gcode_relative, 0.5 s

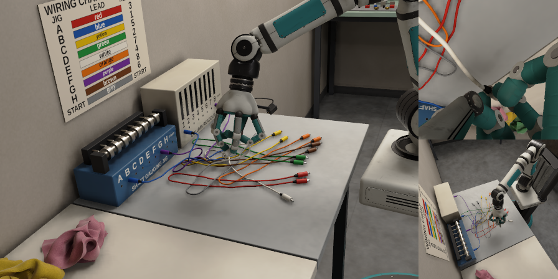R 460 333 134, 1 42 -91, 4 91 42, 19, tips 0 28 100, 26 -8 108, 11 6 141, -11 4 140, -26 -9 108. Camera -70 1227 666, 50 -75 -43, -85 -52 -8

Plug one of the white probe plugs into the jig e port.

G91 G1 X67.2 Y2.4 Z-5.6 A0.1 B-0.1 C-29.3 S3.9
